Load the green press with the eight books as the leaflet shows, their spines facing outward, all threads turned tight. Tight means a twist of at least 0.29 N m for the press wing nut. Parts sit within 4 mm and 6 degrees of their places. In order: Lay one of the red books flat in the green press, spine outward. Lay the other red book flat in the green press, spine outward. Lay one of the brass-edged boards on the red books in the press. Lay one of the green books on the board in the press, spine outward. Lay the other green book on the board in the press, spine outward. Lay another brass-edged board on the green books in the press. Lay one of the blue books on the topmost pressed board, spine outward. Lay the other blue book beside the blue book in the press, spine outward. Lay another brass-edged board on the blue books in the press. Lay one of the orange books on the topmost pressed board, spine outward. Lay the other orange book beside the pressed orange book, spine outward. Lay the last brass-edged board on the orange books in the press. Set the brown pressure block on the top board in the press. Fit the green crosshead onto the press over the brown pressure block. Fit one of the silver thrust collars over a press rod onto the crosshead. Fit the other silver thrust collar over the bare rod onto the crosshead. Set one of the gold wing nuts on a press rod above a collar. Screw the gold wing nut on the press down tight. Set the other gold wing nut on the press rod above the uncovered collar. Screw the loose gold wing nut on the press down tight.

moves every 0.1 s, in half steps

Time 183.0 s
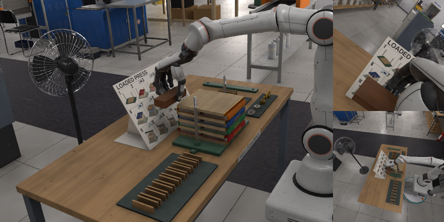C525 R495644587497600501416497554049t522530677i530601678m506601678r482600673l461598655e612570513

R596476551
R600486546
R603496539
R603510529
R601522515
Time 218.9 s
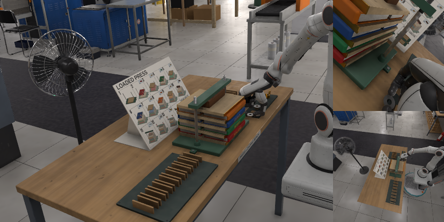C525 R583698635500600500408500538012t525544654i525590656m509563596r486558585l469557577e636570548

hold
hold
R501476498
R498446499500502503500
R497414500502502507500t500503499i500496499m500500499r500501499
R496398499502502507500t500504499i501496499m500500498r500501498l501501498
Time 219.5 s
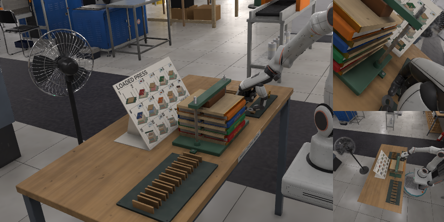C525 R582687635497600501408497539010t525544654i525590656m509563596r486558585l469557577e638570541

R490394503501502506500t500505498i501495498m500500497r500501497
R484394505498500506500t500506498i501494498m500501496r500501497l500501497
R477394508499496504500m500501496r500501497
R473394510500494503500r500501497l500501498
R470394507499490502500m500500498r500502498
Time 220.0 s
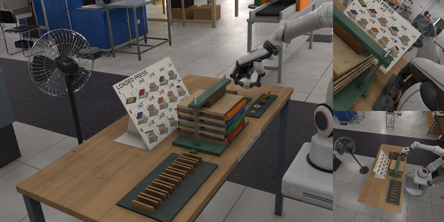C525 R577659637493600503408492537011t524544655i525589656m509564590r486560581l469559573e640570531

R466394502498488499500
R454402498498484496500
R439416492499482494500
R422448487499480494500
R418484487498478493500t500504498i500496499r499500499l500500499
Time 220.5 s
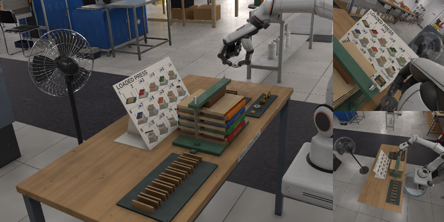C525 R563636635497600502403497523011t524544655i525589656m509564589r486561580l469559573e639570537

R439520492499482494500
R472538497500488497500t501505498i501495498
R492528497t500506497i501494497l501500500
R501510498
hold
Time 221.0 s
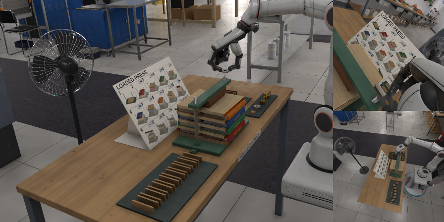C525 R554641634501600501401501513010t524545654i525589657m509564589r485561579l468559572e636570543

R503500500t500505498i501495498
Rt500503499i500497499m500500501r500500501l501499501
Rm500499503r500499503l501499503
Rm500499504r500499503l501499503
R503500500m500499504r500499503l501499503
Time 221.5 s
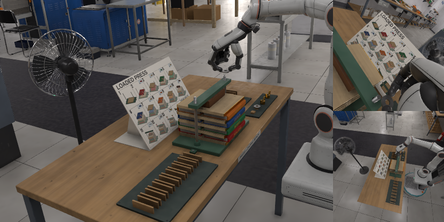C525 R554641634500600501401500513010t524544654i525589657m509563591r485560581l469558574e636570543

hold
hold
hold
R495498486498500499500
R489498477497500498500
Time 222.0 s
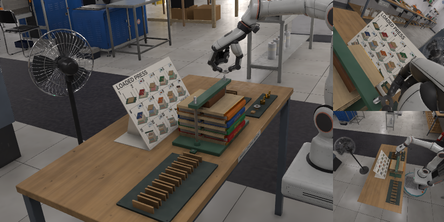C525 R554641632501600500401501513010t524545654i525589657m509562594r486559584l469558576e636570543

R489500477497498498500
R492506484497498498500
R497510490
R500514497
R501516498
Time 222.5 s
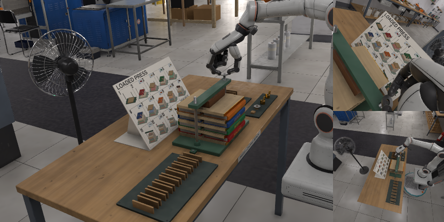C525 R552644629502600498401503513010t524544654i525589657m509562594r486559584l469558576e637570543

R500522500
R500524500
R500522500m500500501r500500501
R501514498
hold
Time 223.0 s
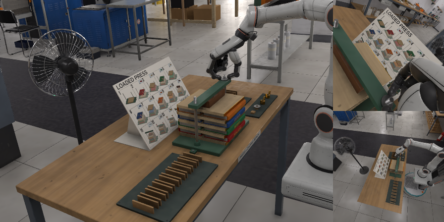C525 R552649629502600498401502513010t524544655i525589657m509562595r486559584l469558576e636570543

hold
Rt500502499i500499499
Rt500499500i500499500
Ri500501500
Rt500498500i500502500
Rt500497500i500503500
Rt500496500i500504500
Ri499505500
Rt500498500
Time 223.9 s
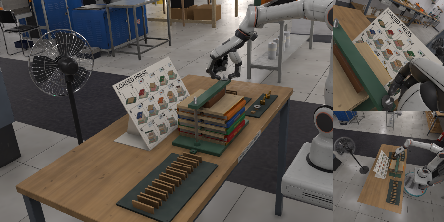C525 R552649629502600498401502513016t524540654i525593656m509562595r486559584l469558576e636570543

Ri499503500
hold
Rm500500503r500499502l500499502
Ri500499500m500499506r500500503l500500504
Rm500499508r500500503
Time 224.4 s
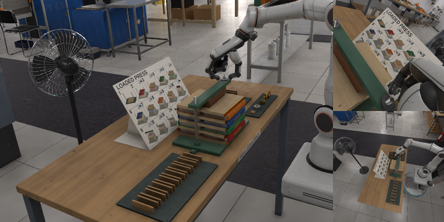C525 R552649629502600498401502513018t524539654i524595656m509562600r486559587l469557579e636570543

Rr500500503l500500504
Rm499500504r500500503
R502486501t499495500i499505500r500500503l501500502
R500464500r500500503l501500502
R501438498502502501500r500499502
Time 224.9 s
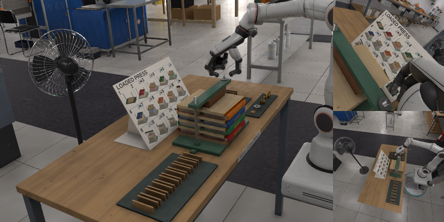C525 R552644629502600498401502513024t523535654i523599656m508561605r486559591l469557583e636570543

R502418494502504501500t500498500i500501500r500499502l501499501
R505404494502506501500l501499501
R508400496502506501500r500499501
R525420506503506502500r500499501
R552460524503506502500
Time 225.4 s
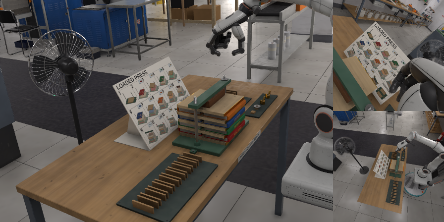C525 R556621630500600502402499518026t523533654i524600656m508561605r486557593l470556584e639570538

R570508537502506501500
R569546541500508500500
R563568539500508500500
R558578535500508500500
R557582534501508498500
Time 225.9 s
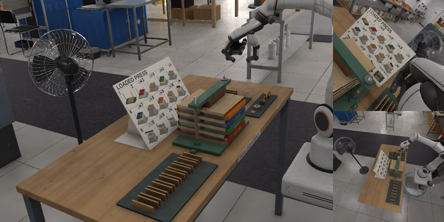C525 R573636640498600502403498525026t523533654i524600656m508561605r486557594l470556584e639570537

R555582533501508498500
R553580532501508498500
R553582532500508497500
R551582532500508497500
R551584532500508497500
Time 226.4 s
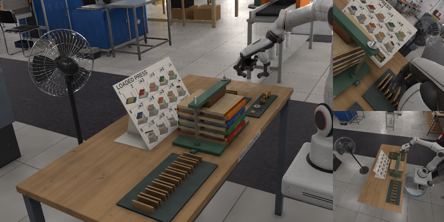C525 R587658649499600501405499532026t523533654i524600656m508561605r486557594l470556584e637570543

R547584530500508500500
R546586529500508500500
R538586526500508497500
R527590517
R514582508501504498500
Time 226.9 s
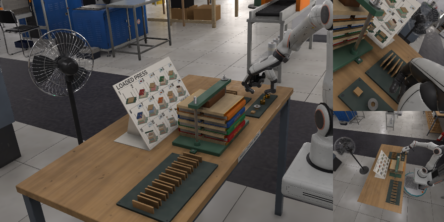C525 R597682656500600499407500538026t523533654i524600656m508561605r486557594l470556584e637571555

R504566501
R500542497
hold
R498502499
hold
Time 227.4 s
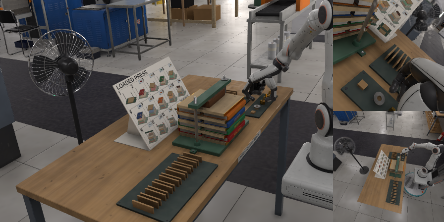C525 R598690656500600500408500539026t523533654i524600656m508561605r486557594l470556584e636572560

hold
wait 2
R500498497
hold
R498498499
hold
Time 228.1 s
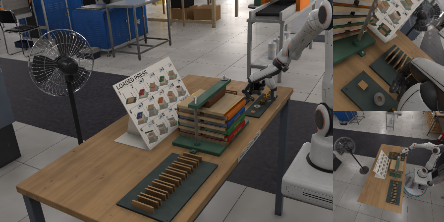C525 R597690656500600500408500539026t523533654i524600656m508561605r486557594l470556584e636572560

hold
R489506487
R478516479
R481524481
R492524491
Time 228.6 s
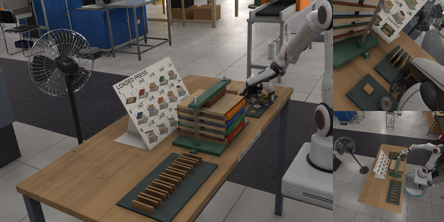C525 R594694652500600500408500539026t523533654i524600656m508561605r486557594l470556584e636571559

R498516496
hold
R501500498
hold
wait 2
Rt501507500i501495500
